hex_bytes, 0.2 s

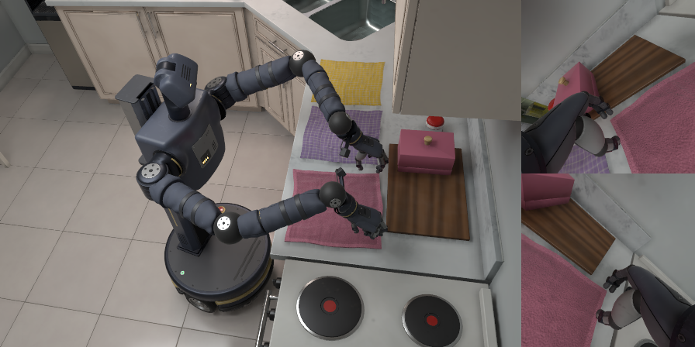R 188 1218 754, -1 100 0, 99 1 -14, 42, tips 15 18 125, 24 75 125, 6 75 125, -10 40 66, -21 39 59. L 237 1228 1008, 0 100 0, -99 0 15, 42, tips 15 -18 124, 24 -75 125, 6 -75 125, -10 -40 66, -21 -39 60. Base. Camera 2196, -9 77 64, 99 11 0

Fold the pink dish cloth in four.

80F8AE90D80080080091480080080080080080080080080080080080080080080080B7978D4800800800918800800800800800800800800800800800800800800800800800800
